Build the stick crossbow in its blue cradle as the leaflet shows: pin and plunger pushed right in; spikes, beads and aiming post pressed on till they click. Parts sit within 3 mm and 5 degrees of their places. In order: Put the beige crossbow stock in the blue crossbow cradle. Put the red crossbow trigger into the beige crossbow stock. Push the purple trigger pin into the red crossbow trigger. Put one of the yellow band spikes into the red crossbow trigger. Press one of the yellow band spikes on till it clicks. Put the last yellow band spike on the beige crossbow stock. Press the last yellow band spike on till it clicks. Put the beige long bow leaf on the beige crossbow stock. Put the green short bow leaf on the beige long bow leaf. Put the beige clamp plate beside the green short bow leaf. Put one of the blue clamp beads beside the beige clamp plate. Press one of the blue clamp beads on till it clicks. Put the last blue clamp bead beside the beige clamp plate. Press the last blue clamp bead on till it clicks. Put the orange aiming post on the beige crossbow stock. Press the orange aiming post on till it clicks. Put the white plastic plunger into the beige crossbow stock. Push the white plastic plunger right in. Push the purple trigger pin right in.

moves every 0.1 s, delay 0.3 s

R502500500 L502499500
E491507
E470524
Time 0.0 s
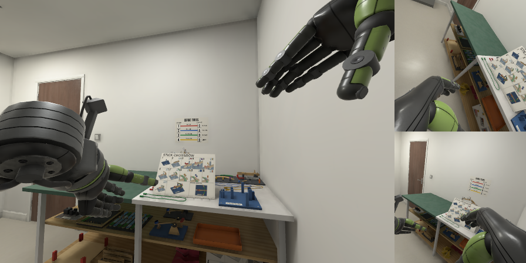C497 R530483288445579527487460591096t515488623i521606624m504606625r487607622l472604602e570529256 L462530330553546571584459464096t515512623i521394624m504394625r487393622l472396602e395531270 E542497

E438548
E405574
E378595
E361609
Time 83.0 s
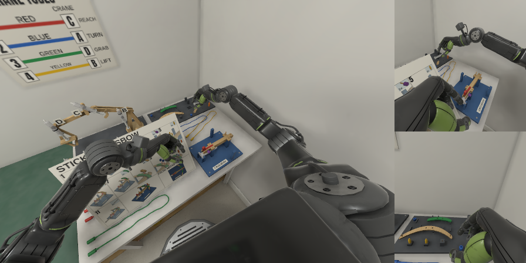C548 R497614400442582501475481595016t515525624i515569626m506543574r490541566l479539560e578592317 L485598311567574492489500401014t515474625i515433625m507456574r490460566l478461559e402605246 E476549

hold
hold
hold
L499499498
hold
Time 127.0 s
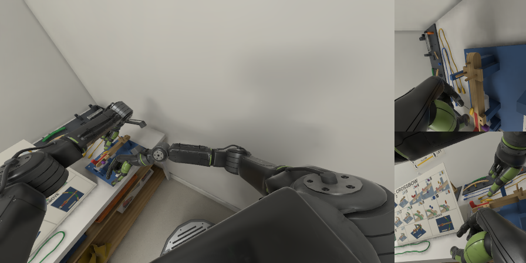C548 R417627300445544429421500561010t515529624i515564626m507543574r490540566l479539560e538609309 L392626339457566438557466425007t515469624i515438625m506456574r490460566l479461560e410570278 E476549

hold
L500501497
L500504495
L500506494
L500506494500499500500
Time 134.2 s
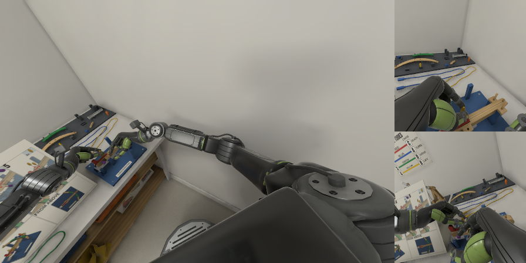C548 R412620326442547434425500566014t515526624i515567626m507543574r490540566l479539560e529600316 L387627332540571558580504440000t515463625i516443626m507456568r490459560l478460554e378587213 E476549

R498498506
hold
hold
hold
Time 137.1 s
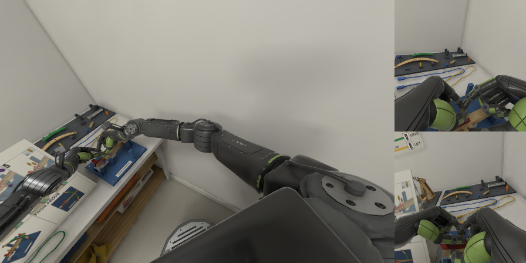C548 R395625330448564444427500568018t515524624i516570626m507543574r490540566l479539560e510583318 L387628332540571558580504440000t515463625i516443626m507456568r490459560l478460554e378587213 E476549

R501499499 L501499499
Ri499501499
hold
R502499499
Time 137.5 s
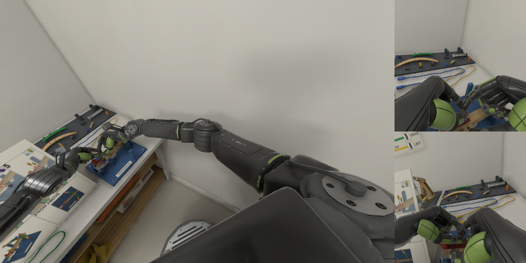C548 R395625330448564444427500568018t515523624i515570626m507543574r490540566l479539560e510582318 L387628332541570558580504440000t515463625i516443626m507456568r490459560l478460554e378587213 E476549

hold
R502500499
hold
R502500500i500500501
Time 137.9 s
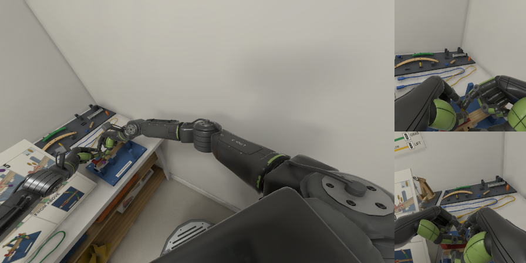C548 R394626329448564444427500568019t515523624i515570625m507543574r490540566l479539560e509582318 L387628332540570558580504440000t515463625i516443626m507456568r490459560l478460554e378587213 E476549

R502501500
L501499500
Ri499501500
hold
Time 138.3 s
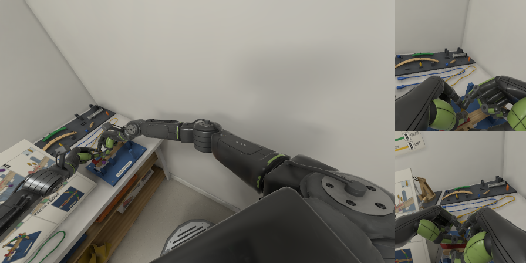C548 R394626330448564444427500568019t515523624i515570625m507543574r490540566l479539560e509583318 L387628332540571558580504440000t515463625i516443626m507456568r490459560l478460554e378587213 E476549

L501499499
hold
hold
R502501498i499501500
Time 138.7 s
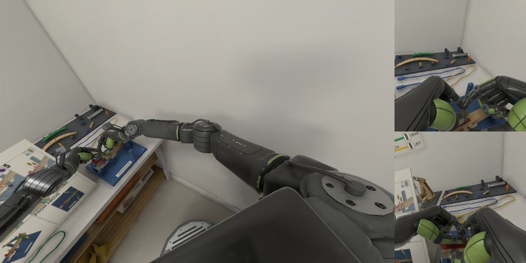C548 R394626330447564444427500568018t515523624i515570625m507543574r490540566l479539560e509583318 L387628332540571558580504440000t515463625i516443626m507456568r490459560l478460554e378587213 E476549

hold
R503502499
L502500500
R502502499
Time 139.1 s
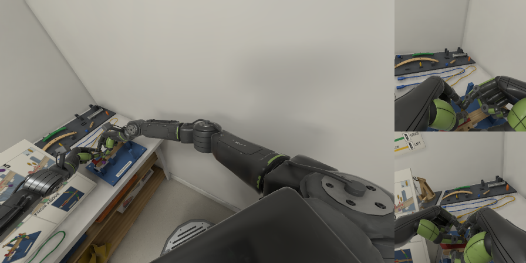C548 R394626329447564444427500568019t515523624i515570625m507543574r490540566l479539560e509583318 L387628332540571558580504440000t515463625i516443626m507456568r490459560l478460554e378587213 E476549

R502503499i498501500
hold
hold
hold
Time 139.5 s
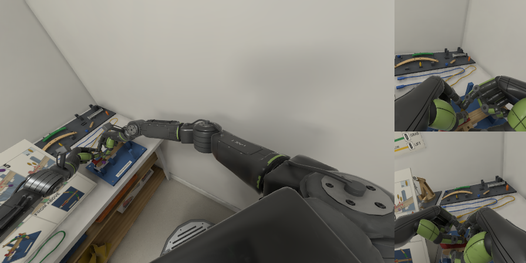C548 R394626330447564444427499568018t515523624i515570625m507543574r490540566l479539560e509583318 L387628332540571558580504440000t515463625i516443626m507456568r490459560l478460554e378587213 E476549

R502503499
R502504499
Ri499502501 L501500499
R502504498
hold
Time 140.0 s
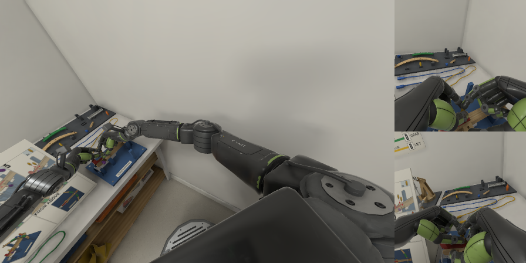C548 R394626330447564444427499568018t515523624i515570625m507543574r490540566l479539560e509583318 L387629332540571558580504440000t515463625i516443626m507456568r490459560l478460554e378587213 E476549

R502504499
Ri498503500 L501499500
hold
hold
